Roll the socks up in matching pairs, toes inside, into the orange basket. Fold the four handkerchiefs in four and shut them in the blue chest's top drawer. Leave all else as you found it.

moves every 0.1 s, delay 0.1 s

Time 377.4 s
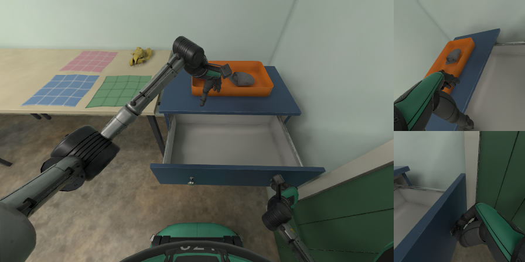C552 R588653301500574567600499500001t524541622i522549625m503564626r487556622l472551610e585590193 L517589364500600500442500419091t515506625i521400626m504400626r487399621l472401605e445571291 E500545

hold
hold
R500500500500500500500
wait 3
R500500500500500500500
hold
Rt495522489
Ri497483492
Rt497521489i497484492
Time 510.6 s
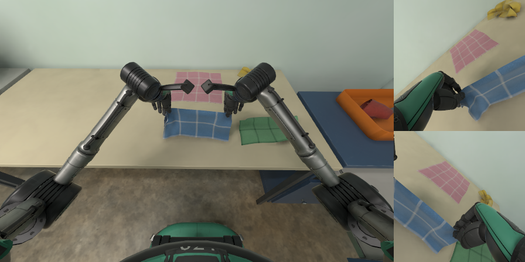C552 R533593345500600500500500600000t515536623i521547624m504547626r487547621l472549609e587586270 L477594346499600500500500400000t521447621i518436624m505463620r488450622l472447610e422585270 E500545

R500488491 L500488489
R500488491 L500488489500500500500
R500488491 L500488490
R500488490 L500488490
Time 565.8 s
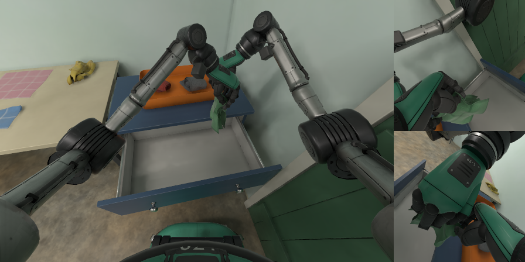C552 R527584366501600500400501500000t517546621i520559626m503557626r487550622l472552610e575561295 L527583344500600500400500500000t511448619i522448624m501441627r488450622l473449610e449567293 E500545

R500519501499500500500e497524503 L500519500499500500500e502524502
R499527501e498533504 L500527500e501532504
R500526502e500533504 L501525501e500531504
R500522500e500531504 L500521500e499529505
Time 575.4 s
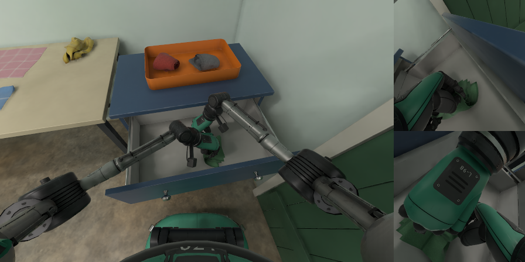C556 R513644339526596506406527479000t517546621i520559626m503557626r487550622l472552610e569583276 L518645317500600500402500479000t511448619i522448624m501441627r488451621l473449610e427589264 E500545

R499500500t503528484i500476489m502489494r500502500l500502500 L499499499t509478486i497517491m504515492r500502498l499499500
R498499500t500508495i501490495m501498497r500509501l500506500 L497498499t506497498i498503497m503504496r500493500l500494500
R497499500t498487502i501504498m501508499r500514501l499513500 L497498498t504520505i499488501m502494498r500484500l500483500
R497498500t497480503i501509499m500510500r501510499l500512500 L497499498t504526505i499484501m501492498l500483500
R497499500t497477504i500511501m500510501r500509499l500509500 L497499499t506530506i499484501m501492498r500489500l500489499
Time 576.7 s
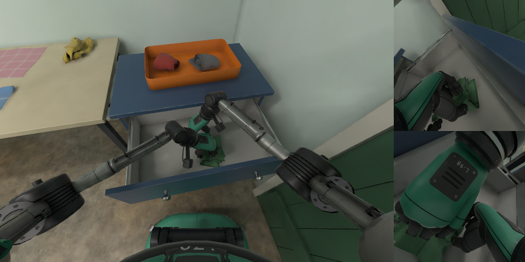C556 R510644339526596506406527480029t515525624i521568625m504569625r488569621l473571610e567583277 L515643316500600500402500479028t515475624i521431625m504432626r487431622l472429609e424588262 E500545

R488490498 L489490497i500498500
R486488498 L486488496
R486487498t500497500i500502500m500502500r500503500l500502500 L487487496499500499500t500503500i500498500m500497500r500497500l500497500
R490482499t500496500i500503500m500503500l500503500 L490482497i500497500
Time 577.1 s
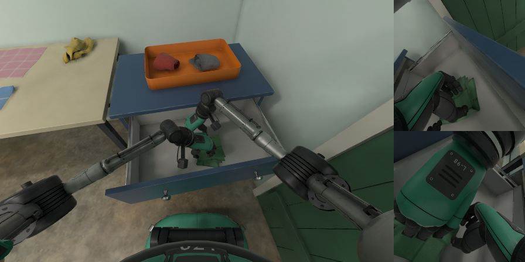C556 R505640338526596506406527480033t515523624i521571625m504571625r488572621l472574610e565582278 L510640315500600501402500479034t515478624i521429625m504429626r487428622l472426609e420587261 E500545

R494477499 L494478499
R496474500r500501500 L497475499
R497474499 L496474500
R496474499 L496474499
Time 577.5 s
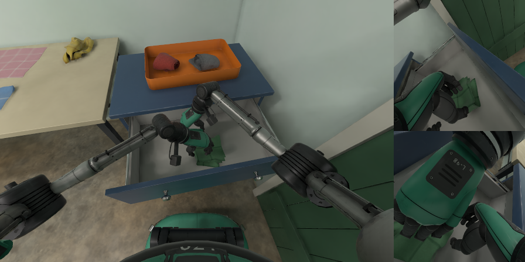C556 R502633338526596506406527480040t514519624i521574625m504574625r488574622l472577610e565581279 L507633314501600500402501479039t515480624i521426625m504426626r487425622l472424609e416585261 E500545

R496476499 L496476499
R498485500 L498485500
R499494500
hold
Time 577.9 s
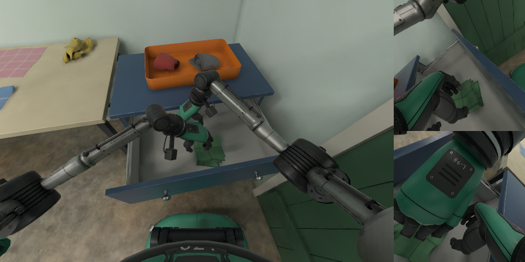C556 R501622338526596506406527480040t514519624i521574625m504574625r488575622l472577610e565579281 L506622314501600500402501479039t515480624i521426625m504426626r487425622l472424609e414583263 E500545

hold
L500499499
Rt501497501i500505501m500496498r500499500
Rt500487502i498515502m500483487r500488495l501494499
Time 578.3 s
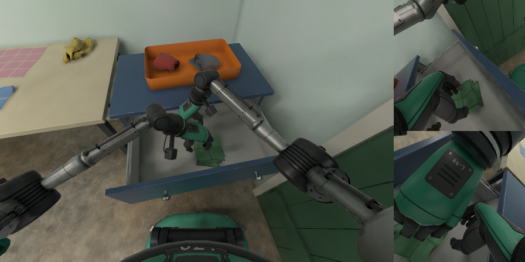C556 R501622337526596506406527480040t514519624i521574625m504574625r488575622l472577610e565579281 L506622313501600500402501479039t515480624i521426625m504426626r487425622l472424609e414583263 E500545

Rt500477500i496524500m501471468r501470477l505474490 L500500500
Rt500475498i495524497m502477459r502468457l507464471
Rt501482497m502489466r499482456l505473456
Ri498507498m501498483r501496472l501490464
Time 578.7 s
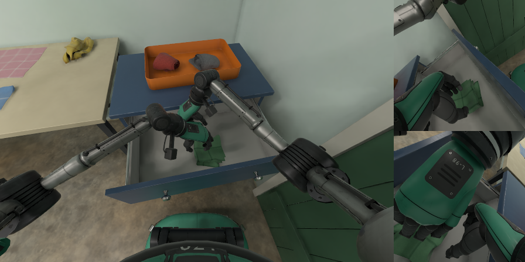C556 R501622337526596506406527480065t515493625i516602625m506544586r488540586l478542588e565579281 L506622314501600500402501479039t515480624i521426625m504426626r487425622l472424609e414583263 E500545

Rm500500493r501502490l501499484
Rm500500498r501500496l501500497
Rt500507501i500497501l500501497 L497499499
R502499500t500509501i500495501 L484493497
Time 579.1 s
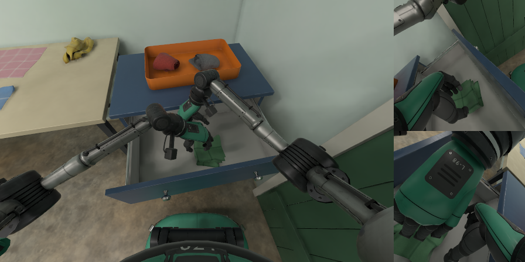C556 R501622337526596506406527480071t515489623i515606624m506544575r490540568l479538563e565579281 L506622313501600500402501479039t515480624i521426625m504426626r487425622l472424609e414583263 E500545

R503499500i500496501r500500499 L470487494
R503499500i500494501 L463484492
R503499500 L462484491
R504498501 L462484492
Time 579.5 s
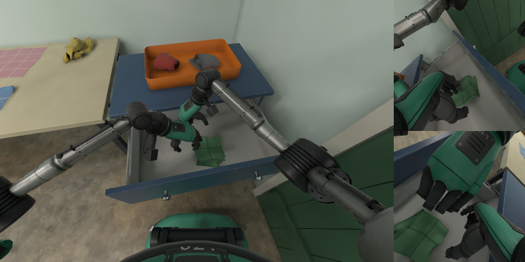C556 R502622338526596506406527480059t516497624i515599625m506544575r490540566l478539560e565579281 L494617311501600500402501479039t515480624i521426625m504426626r487425622l472424609e405578258 E500545

R505499500499499501500t500504500i500498500 L463484493499499501500t500503500i500498500m500498500r500498500l500497500
R509501496499495502500t500510500i500493500 L468484495499496501500i500497500m500497500r500497500
R514503492498490504500t500514500i500489500 L474484499500492500500t500503500
R516504490498488505500t500506500i500489500 L478483500500490500500l500499500
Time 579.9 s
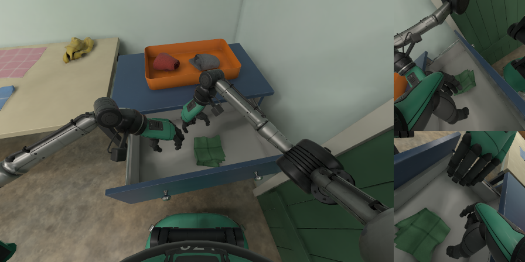C556 R505622337524597506407525475049t516504624i515592626m506544575r490540566l478539560e567580280 L479610308500600500403500475044t515483624i521424625m504424626r487423622l472421609e393569251 E500545

R517505490497488505500t500505500i500496500 L478483501499490500500
R516506490497487504500i500496500 L478483501499490501500
R516506490497487504500t500508500i500493500m500500499r500500499l501500499 L478483501500490501500
R516505490498488504500t500501500i500499500m500499500r500500499l501500500 L477484501500490500500
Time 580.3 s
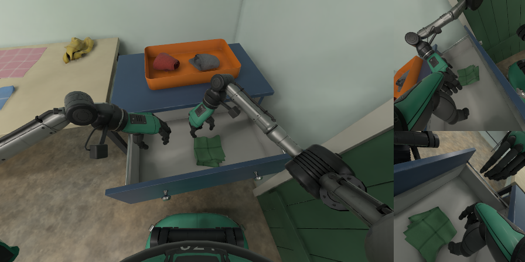C556 R511624333516598506412517456037t516511624i515583626m506544574r490540566l478539560e573581278 L470603309500600500408500461045t515484624i521423625m504423626r487422622l472420609e386561245 E500545

R516504490498488505500t500506500i500494500m500500499 L477484501500490500500
R516505490497487505500t500498500i500502500m500500501r500500501 L478483500500490500500
R516506490497487504500 L478483500500490500500
R516506491497488504500 L477483501499490500500
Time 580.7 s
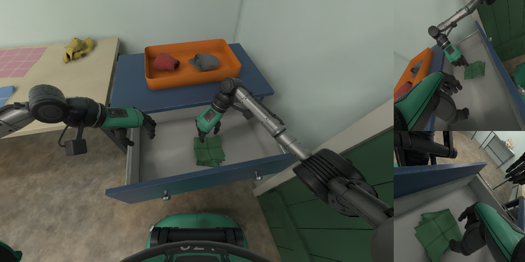C556 R518627328508600505420510440032t516514624i515580626m506543574r490540566l479539560e577582276 L460596309500600501415500448045t515484624i521423625m504423626r487422622l472420609e380548239 E500545

R515506490497488504500t500503500i500496500 L479484501499491501500
R514511489498490503500t500509499i501491499m500500499r500500499l500500499 L487490501500494501500
R512517488498492502500t500502500i500499500l500499500
R511520487498493501500t500506500i500494499
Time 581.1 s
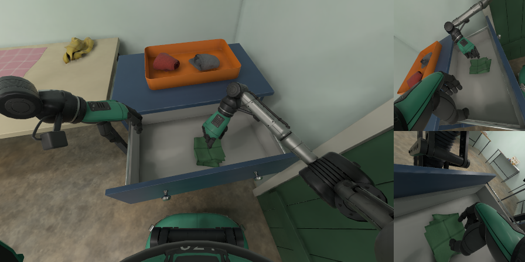C556 R524631324502600503431504428026t516518624i516575625m506544574r490540566l479539559e581582274 L453591309499600500421500439045t515484624i521423625m504423626r487422622l472420609e377533234 E500545

R511519488499493501500t499498500i499502500
R510519487499493501500t499498500 L500499499
R510519487499493501500r500500501l500501500 L500499499
R511520487498493501500i500501500
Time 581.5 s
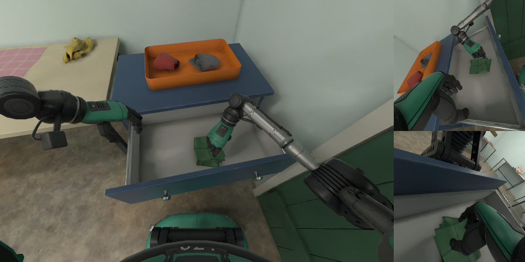C556 R527638319500600502437501422027t515518624i515576625m506543574r490540566l479538560e583584270 L453591309499600500421500439045t515484624i521423625m504423626r487422622l472420609e377532234 E500545

R510519488498493501500
R506511493
hold
R500500500
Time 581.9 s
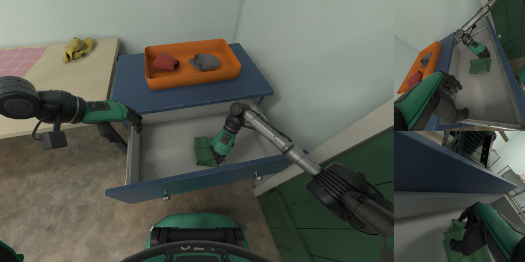C556 R531645315499600499445499417029t515516624i515577625m506543574r490540566l479539560e584586268 L453591309499600500421500439045t515484624i521423625m504423626r487422622l472420609e377532234 E500545

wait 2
R499503499501500499500
R499507498
R499508498
R498508498
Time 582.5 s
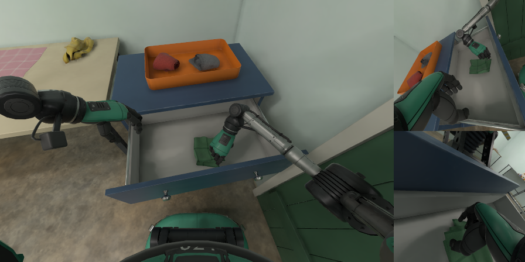C556 R531646315500600500445500417029t515516624i515577625m506543574r490540566l479539560e584586268 L453591309499600500421500439045t515484624i521423625m504423626r487422622l472420609e377532234 E500545

R498508498501500499500
R499508498
R499508498501500499500
R499508498
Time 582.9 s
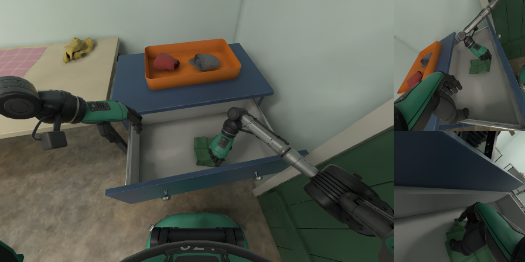C556 R530650314501600501445501417029t515516624i515577625m506543574r490540566l479539560e583587267 L453591309499600500421500439045t515484624i521423625m504423626r487422622l472420609e377532234 E500545

R499505499
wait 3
R500500500
R500501500
R500502500t500500501
hold
hold
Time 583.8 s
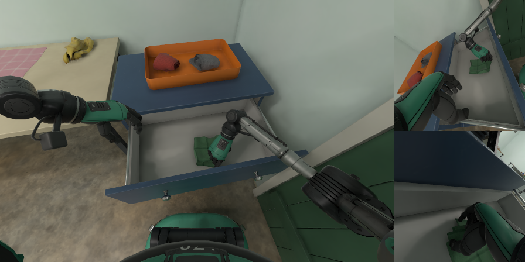C556 R530653314501600501444502417029t515516624i515577625m506543574r490540566l479539560e582587267 L453591309499600500421500439045t515484624i521423625m504423626r487422622l472420609e377532234 E500545

hold
R500503500500500500500i500500501
hold
R500502500
Rt500500499
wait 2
Ri500501500
hold
Ri500501499
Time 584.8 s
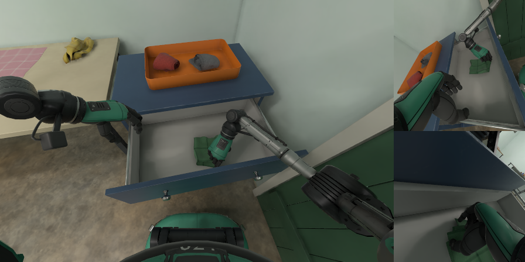C556 R530653314501600501445502417029t515516624i515577626m506543574r490540566l479539560e582587267 L453591309499600500421500439045t515484624i521423625m504423626r487422622l472420609e377532234 E500545

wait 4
Rt499500501
R501502500499500501500i499500501
hold
R501503500499500501500
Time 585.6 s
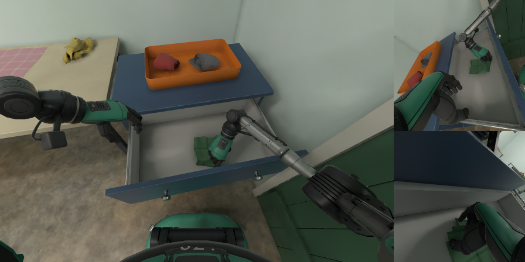C556 R530653314501600501444501417029t515517625i515578625m506543574r490540566l479539560e582587268 L453591309499600500421500439045t515484624i521423625m504423626r487422622l472420609e377532234 E500545

R500503500498500501500i500499500
Rt500499500
hold
R501504499499500501500t499499500
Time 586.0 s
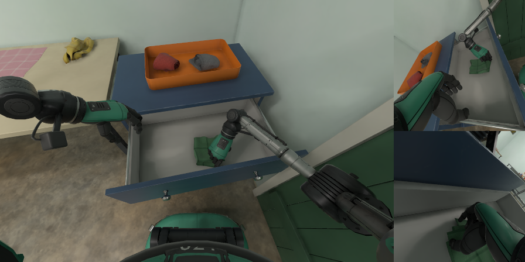C556 R530652314500600500444500417028t515517625i514577626m506543574r490540566l479539560e582587268 L453591309499600500421500439045t515484624i521423625m504423626r487422622l472420609e377532234 E500545

Rt499498500
hold
Rt499501500i500497500
R500503499t500506500i501494500
R499503497i501494500
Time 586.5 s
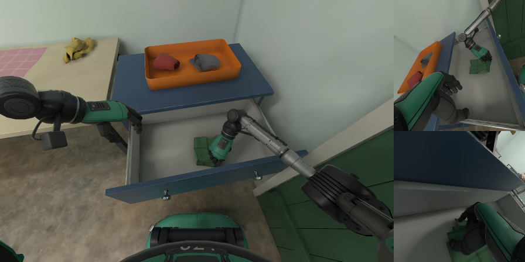C556 R530653314500600500444500417028t515517624i515576626m506543574r490540566l479539560e582587268 L453591309499600500421500439045t515484624i521423625m504423626r487422622l472420609e377532234 E500545

R498502496t500505500i500493500
R499503496t500505500
R499503497
R499502497t500505500
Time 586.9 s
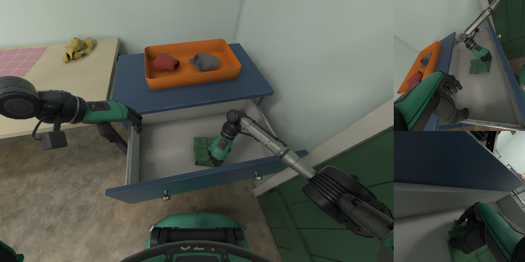C556 R529652313499600500444500417021t515520625i515568626m506543574r490540566l479539560e582587267 L453591309499600500421500439045t515484624i521423625m504423626r487422622l472420609e377532234 E500545

R498502496t500505500
R498503496t501511498i502487497r500500499l500500499
Rt502524493i504474491m500500497r500500497l500500497
Rt503524492i504475490l501500497
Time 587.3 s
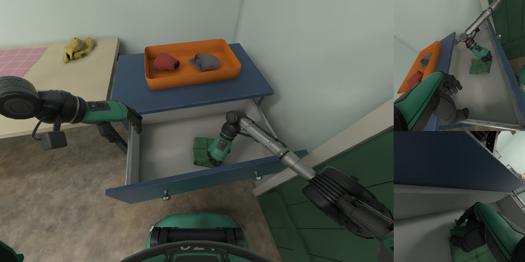C556 R528653312499600500444499417008t515529624i516560624m506543574r490540566l478539559e582588267 L453591309499600500421500439045t515484624i521423625m504423626r487422622l472420609e377532234 E500545

R500501499t501510497i501491497m500500497r500500497
Rt500502500i500499501m500500497r500500497l501501498
Rt500499501i499502502m500500497r500500497l501500498
Rt500498501m500500497r500500497l500500498
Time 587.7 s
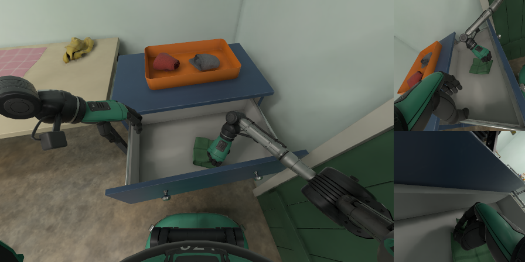C556 R528653311499600499444499417000t515536622i517551622m506544569r490540562l479540556e582588266 L453591309499600500421500439045t515484624i521423625m504423626r487422622l472420609e377532234 E500545

Ri500502501m500500497r500500497l500500498
Rt500498501r500501498
Rt500497501i500502501m500500499r500502500
Rt499496501i499502501m500500501l500500501
Ri499502501m500500503r500500502l500500502
Rt500496501m500500503r500500503l500500502
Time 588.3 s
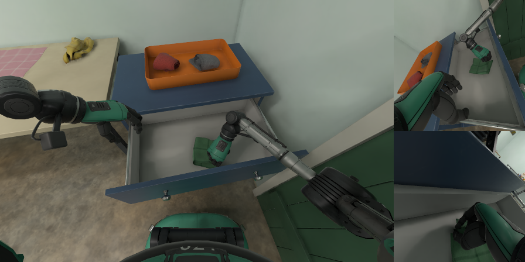C556 R528653311499600499444499417000t516536622i517554624m507544566r490541559l479540554e582588266 L453591309499600500421500439045t515484624i521423625m504423626r487422622l472420609e377532234 E500545

Ri500501501m500500503l500500502
R500500500i500502500r500500502
R499497499t500496501i500504500m500500502r500500502l500500502
R499494497t500496501i499507500m500500502
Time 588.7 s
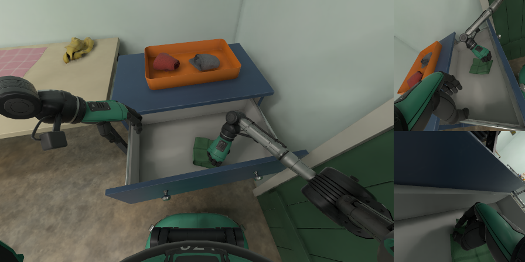C556 R528653311499600499444499417001t516534623i516556625m507544570r490541562l478540556e582588266 L453591309499600500421500439045t515484624i521423625m504423626r487422622l472420609e377532234 E500545

R498492497i499507501m500500502r499500502l500500502
R498493497t500495501i499508501m500500502
Rt499490500i499511500m500500502
Rt500488500i500512500r500499501l501499501
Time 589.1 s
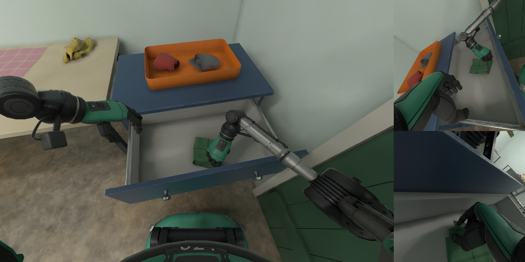C556 R528650310499600499444499417010t515529624i515564625m507544573r490541565l478540559e583588266 L453591309499600500421500439045t515484624i521423625m504423626r487422622l472420609e377532234 E500545

hold
R500499500i500504500
hold
hold
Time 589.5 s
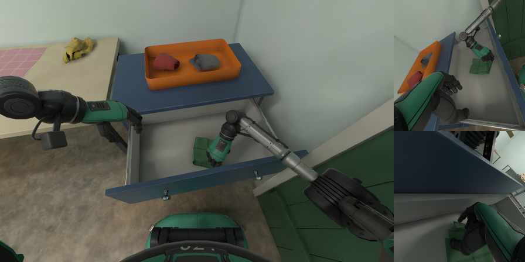C556 R528650310499600499444499417027t515518624i515576625m507544574r490540566l479539560e583588266 L453591309499600500421500439045t515484624i521423625m504423626r487422622l472420609e377532234 E500545

R500500500
hold
hold
R500499499
R499498499
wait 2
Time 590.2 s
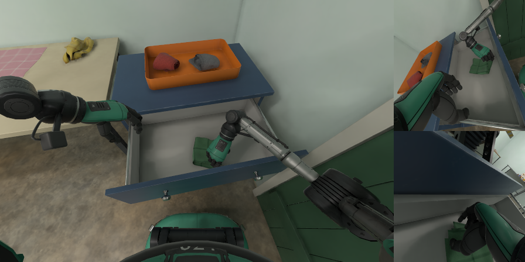C556 R528649310499600499444499417028t515517624i515576625m507544574r490540566l479539560e584588265 L453591309499600500421500439045t515484624i521423625m504423626r487422622l472420609e377532234 E500545

R500499499
hold
R500496502500501500500t500499500i500501500
R501489507500504500500
R503484512500506500500
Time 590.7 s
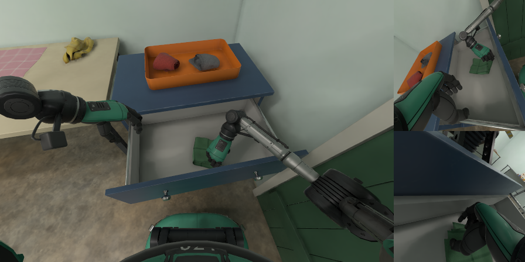C556 R527649310499600499444499417028t515517624i515576625m507544574r490540566l479539560e584588266 L453591309499600500421500439045t515484624i521423625m504423626r487422622l472420609e377532234 E500545

R504483513500507499500
R503484513500507499500
R503484513500507500500
R502486511501506500500
